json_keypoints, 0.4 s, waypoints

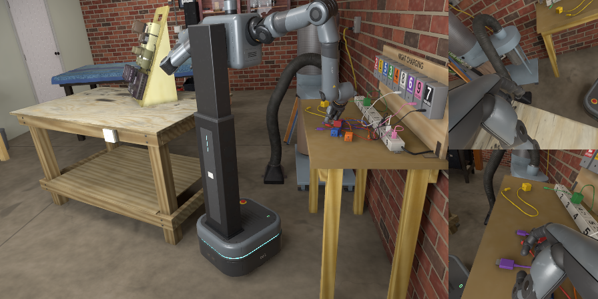R 252 -430 907, -21 34 -92, 93 35 -8, 15, tips 17 25 107, 26 68 109, 6 44 75, -13 40 66. L 181 521 1112, -21 -4 -98, -92 34 18, 71, tips 17 13 122, 29 -104 124, 6 -44 75, -13 -40 67. Base. Camera -1043 -1316 1438, 55 74 -39, 78 -62 -8
{"right": {"points": [277.2, -470.2, 1016.8, 236.4, -435.8, 907.9, 268.5, -423.6, 905.2], "thumb": [17.1, 24.8, 107.4], "index": [25.9, 67.9, 109.4], "middle": [5.6, 43.8, 74.8], "ring": [-13.1, 39.9, 66.4]}, "left": {"points": [205.9, 525.7, 1229.1, 139.4, 536.4, 1120.0, 223.1, 506.0, 1103.5], "thumb": [16.6, 13.2, 121.7], "index": [28.8, -103.9, 124.2], "middle": [5.6, -43.9, 74.7], "ring": [-13.1, -40.2, 66.7]}, "base": [0.0, 0.0, 0.000]}

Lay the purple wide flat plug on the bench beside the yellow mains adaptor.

{"right": {"points": [286.2, -460.5, 967.1, 244.8, -422.3, 859.7, 277.3, -411.0, 856.7], "thumb": [17.2, 24.6, 107.5], "index": [25.8, 68.0, 109.3], "middle": [5.6, 43.7, 74.1], "ring": [-13.4, 39.9, 65.6]}, "left": {"points": [205.7, 525.7, 1229.1, 139.2, 536.4, 1120.0, 222.9, 506.0, 1103.6], "thumb": [16.7, 12.9, 122.2], "index": [28.8, -105.8, 124.2], "middle": [5.6, -43.4, 74.8], "ring": [-13.1, -40.2, 66.8]}}
